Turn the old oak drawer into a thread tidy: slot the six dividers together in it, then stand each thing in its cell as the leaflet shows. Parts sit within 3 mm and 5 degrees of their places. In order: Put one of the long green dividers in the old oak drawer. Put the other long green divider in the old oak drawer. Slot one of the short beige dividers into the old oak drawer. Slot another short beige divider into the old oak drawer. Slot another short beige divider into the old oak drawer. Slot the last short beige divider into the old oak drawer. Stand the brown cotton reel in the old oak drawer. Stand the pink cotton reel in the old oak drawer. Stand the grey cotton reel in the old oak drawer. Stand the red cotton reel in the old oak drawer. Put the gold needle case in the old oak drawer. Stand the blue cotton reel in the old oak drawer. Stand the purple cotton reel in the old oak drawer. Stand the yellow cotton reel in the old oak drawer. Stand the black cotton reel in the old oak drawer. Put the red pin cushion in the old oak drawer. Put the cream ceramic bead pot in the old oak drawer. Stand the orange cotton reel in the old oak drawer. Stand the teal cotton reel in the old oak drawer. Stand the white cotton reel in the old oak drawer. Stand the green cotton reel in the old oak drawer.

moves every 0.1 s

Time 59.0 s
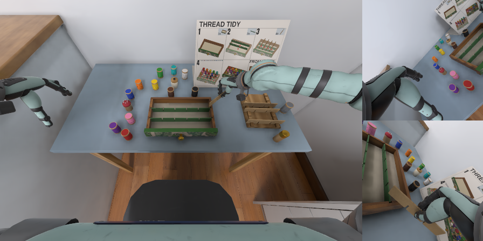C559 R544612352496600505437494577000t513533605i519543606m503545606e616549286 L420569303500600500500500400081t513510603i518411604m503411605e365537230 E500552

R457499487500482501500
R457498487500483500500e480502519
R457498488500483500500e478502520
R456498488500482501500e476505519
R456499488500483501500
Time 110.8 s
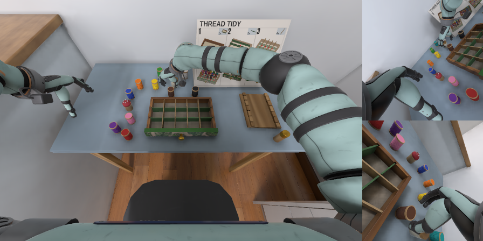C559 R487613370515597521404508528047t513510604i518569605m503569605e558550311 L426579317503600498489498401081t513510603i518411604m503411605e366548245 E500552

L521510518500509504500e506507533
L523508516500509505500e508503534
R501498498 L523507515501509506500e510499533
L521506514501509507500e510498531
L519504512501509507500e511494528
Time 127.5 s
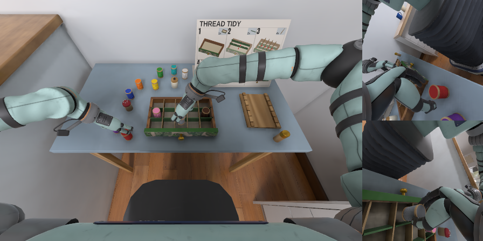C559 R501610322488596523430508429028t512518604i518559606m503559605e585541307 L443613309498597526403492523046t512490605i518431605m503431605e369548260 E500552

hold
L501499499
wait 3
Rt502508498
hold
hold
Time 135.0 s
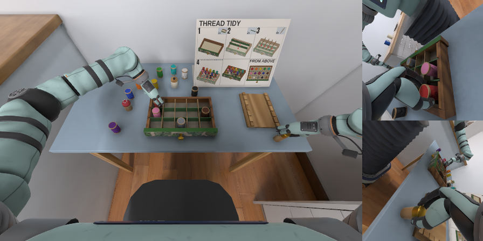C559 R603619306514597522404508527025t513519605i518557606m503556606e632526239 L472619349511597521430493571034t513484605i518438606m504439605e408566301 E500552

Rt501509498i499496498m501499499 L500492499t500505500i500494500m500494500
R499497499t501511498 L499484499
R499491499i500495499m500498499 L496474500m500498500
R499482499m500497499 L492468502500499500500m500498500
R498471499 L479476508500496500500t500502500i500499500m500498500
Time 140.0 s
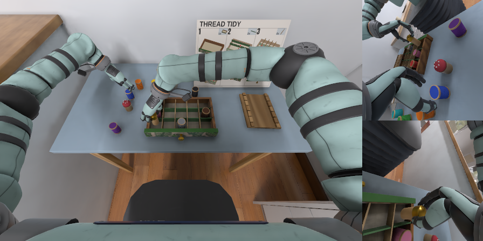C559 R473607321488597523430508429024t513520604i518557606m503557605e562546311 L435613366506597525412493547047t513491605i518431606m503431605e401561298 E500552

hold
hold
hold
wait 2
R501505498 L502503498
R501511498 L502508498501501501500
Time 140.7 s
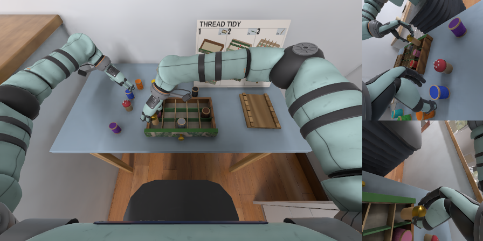C559 R473608321488597523430508429024t513520604i518557606m503557605e562546311 L435614366506597525412493547047t513491605i518431606m503431605e401561298 E500552

R501514499 L502512499
R501515499 L501513499t500497500i500503500m500503500
R501512499e497508500 L501511499t500495500i500505500m500505500
R501508499t500506499i500495499m500498499e498505500 L501508498t500495500m500505500
R501504499t500502500i500498500m500499500e499505500 L501504498t500495500i500506500m500505500
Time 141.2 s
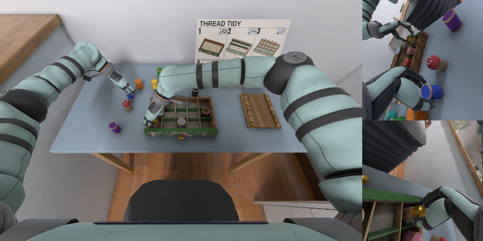C559 R473616321488597523430508429024t513520604i518557606m503557605e561550311 L435621366505596526413492548039t513487605i518435606m503435605e403565298 E500552

R501501498t500499500i500501500m500501500e499503500 Lt500496500i500507500m500505500
Rt500499500i500502500e499502500 Lt500495500i500507500m500505500
Rt500498500i500502500m500502500 Lt500495500i500507500m500505500
R501499499t500498500i500503500m500503500 Lt500500499i500501500m500505500
R501498499t500495500i500507500m500507500 Li500501499m500505500
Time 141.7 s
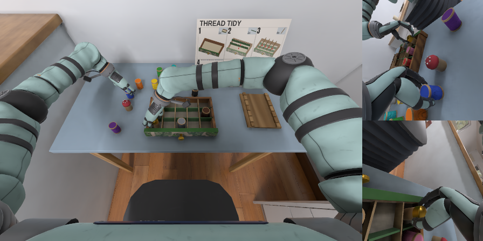C559 R473616320488597523430508429029t512518604i518560606m503559605e561551311 L435621366505596526413492548030t513484605i518441606m503442606e403565298 E500552

R501491499 Lt500495499i500506498m500500499
R502483499 L501497498t500490499i499508498m500500499
R503472499 L501491498t501487498i499509498m500501499
R507465500500501500500i499500500 L501482498
R520472502499506500500e520479498 L502471498t501490499i500508499
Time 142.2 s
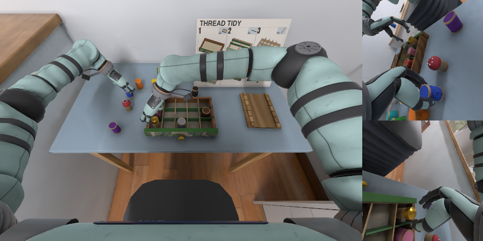C559 R475605321488596524429509430039t512514604i518566606m503565605e563544311 L435618366505596526413492548028t512483604i518442606m503443605e402563297 E500552

R533483504499512500500 L505463497t501492499i500507499
R542492506500516500500 L518464492500501500500
R548498507500517500500 L532472487499503500500e499486502
R549500507500517500500 L542484483499505500500
R549501507499517500500 L546494481500505500500t501491498i499508498
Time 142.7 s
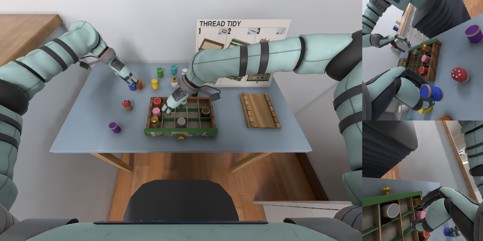C559 R497602325495596526412508453039t512513604i517565606m503565605e586536306 L447603361506597525415491552028t512484605i518442606m503443605e399556298 E500552

R549501508499517500500e538491481 L548498480500505499500t501490498
R549501508500517499500 L548499480500505499500t501489498i499509498m500503499
R548500507500517499500 L548499480500505500500i500509498
R548500507500517499500 L547499480500505500500
R548500508500518500500 L547498480500505499500t501492499i500507498m500501499
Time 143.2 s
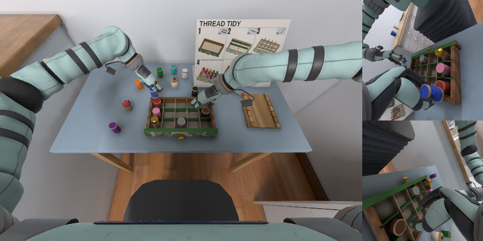C559 R525603329504596526402508484039t512513604i517565606m503565605e606532293 L473603351508596525420491559028t512483604i518443606m503443605e406558301 E500552

R548501508499518500500 L548498480499505499500
R548501507499517499500e523495474 L548499480499505499500m500502500e527500512
R548500507500517499500e520493474 L547499480500505500500
R548500508500517499500 L546499480501505500500t501491499
R548500508500517499500 L545499480500505499500t501490498i499508498
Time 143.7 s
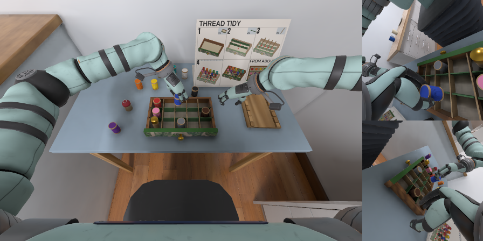C559 R552604334512597522402508518039t512513604i517565606m503565605e619529277 L500603340510597524426491567028t512484605i518443606m503443605e420558307 E500552

R547500508500518500500 L539504483500504499500i499507498
R547500507500518500500 L530510487500503499500t501492499i499506499
R547500508500517499500 L517512491500502499500t501491499i500507499
R545500508500517499500 L505512496t501492499
R540499507501515499500 L500507498
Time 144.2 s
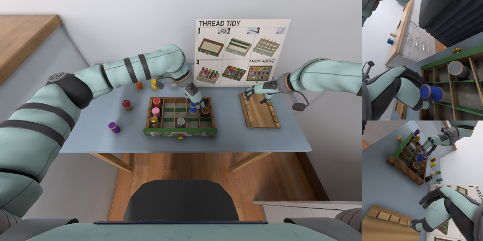C559 R578605339518597517413507549039t512513604i517565606m503565605e626529265 L514609335512597523429492570028t513484605i518443606m503443605e430562309 E500552

R534499505501512499500 Li499507498
R524499504500509499500
R515499502500506499500
R507498500500503500500
hold
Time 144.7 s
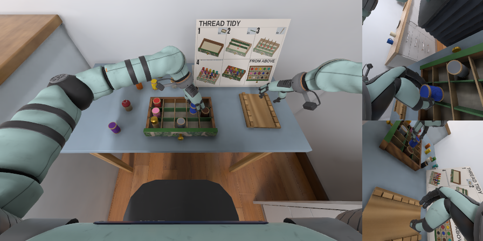C559 R591605341521597514422508562039t512513604i517565606m503565605e628529261 L514609335512597523429492570028t513484605i518443606m503443605e430563309 E500552

R499498499
hold
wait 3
R497498499e498498504 L497499499
R496498499e497496505
Re498498504
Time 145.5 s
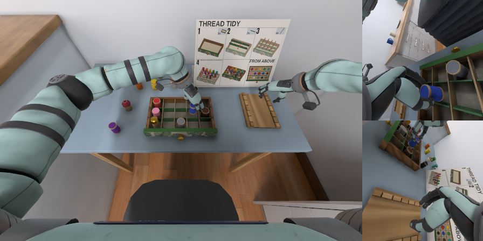C559 R591605341521597514422508562039t512513604i517565606m503565605e627528262 L513610335512597523429492570028t513484605i518443606m503443605e430563309 E500552

hold
hold
hold
hold
hold
L499504499
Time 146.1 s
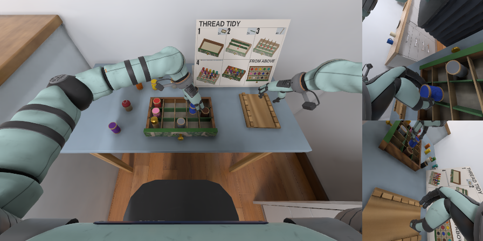C559 R590605341521597514422508562039t512513604i517565606m503565605e627528262 L513610335512597523429492570028t513484605i518443606m503443605e430563309 E500552

L499511499499500500500
L499514499498500500500
L499514499498500499500
L499512498
L499509498t500494499i500505499
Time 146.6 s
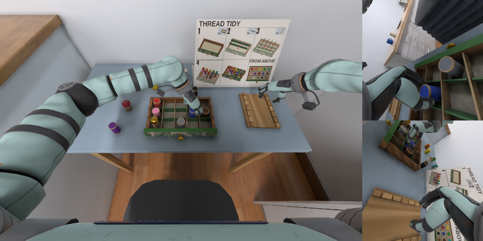C559 R590605341521597514422508562039t512513604i517565606m503565605e627528262 L513618334513597520430495571028t513484605i518443606m503443605e431568307 E500552

L499505499t500498500i500502500m500501500
Lt500501500i500499500m500499500
L499499499t500501500i500499500m500498500
Lt500502500i500498500m500497500
Lt500502500i500497500m500497500
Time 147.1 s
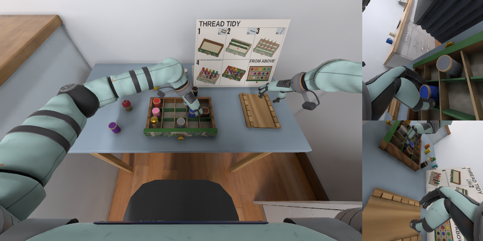C559 R590605341521597514422508562039t512513604i517565606m503565605e627528262 L513619335513597520429494571033t512486605i518441606m503441606e431569307 E500552

L499498499t500505500i500493500m500493500
L499491499t500505500i500491499m500492500
L498483498t500499500i500498499m500498500
L494474497t501502500i500496500m500496500
L488469497500499500500t501501500i500497500
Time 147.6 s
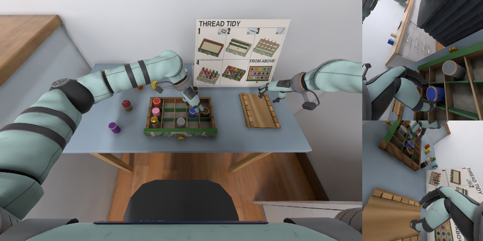C559 R590605341521597514422508562039t512513604i517565606m503565605e627528262 L512611334513597521429494570044t513490605i518433606m503433606e429565308 E500552

L472476494500495500500
L458487491500492500500e456490491
R498498499 L451495489500491500500
L449498489500491501500
L450499489499491501500
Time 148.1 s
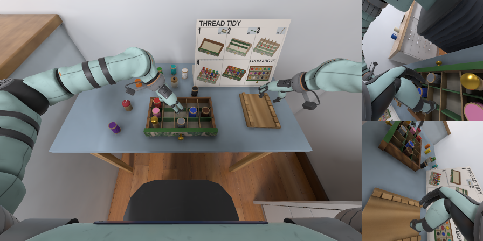C559 R591605341521597514422508562039t512513604i517565606m503565605e627528262 L488606329509597524419493558047t513490605i518431605m503431606e406560301 E500552

L450500489499491500500
L450499489500491500500
L450499489500491501500
L450499489500491501500
L450500489500491501500
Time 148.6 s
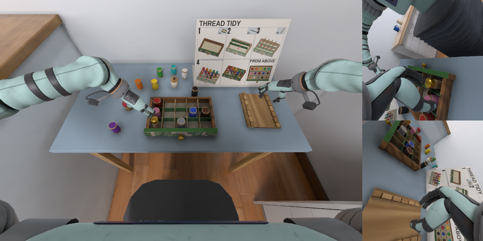C559 R591605341521597514422508562039t512513604i517565606m503565605e627528262 L461606324504597526410492543047t513490605i518431605m503431606e384556284 E500552

L450500489499491501500
L450499489499491500500
L450499489500491500500
L452501489500491501500e484477465
L460506491500493501500
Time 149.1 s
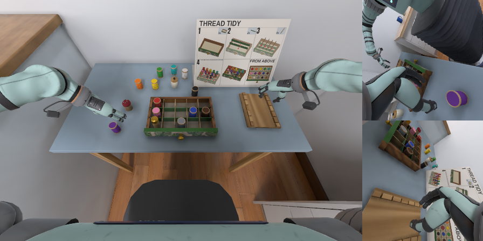C559 R591605341521597514422508562039t512513604i517565606m503565605e628528262 L434606319500597526404492527047t513490605i518431605m503431606e370545262 E500552

L469512493500495501500
L482514496500497500500
L493513498
L499507499
hold
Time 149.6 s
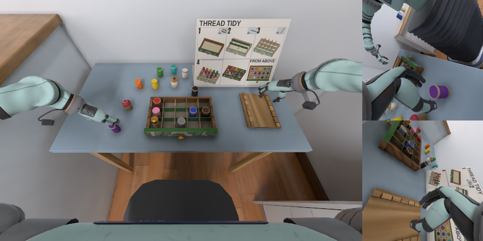C559 R591605341521597514422508562039t512513604i517565606m503565605e628528262 L428613317499597526403492524047t513490605i518431605m503431606e368545257 E500552

hold
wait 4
L501499500
hold
hold
hold
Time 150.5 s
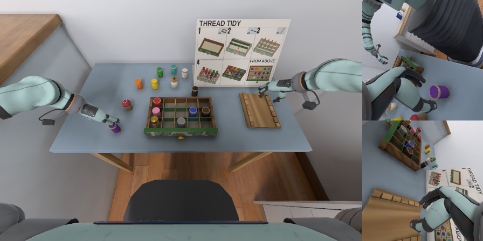C559 R591605341521597514422508562039t512513604i517565606m503565605e628528262 L428613318499597526403492524047t513490605i518431605m503431606e368545257 E500552

L501503499
L502509499500499501500
L501513500
L501514500t500497500i500503500m501503500
L500512499t500495500i500505500m501505500
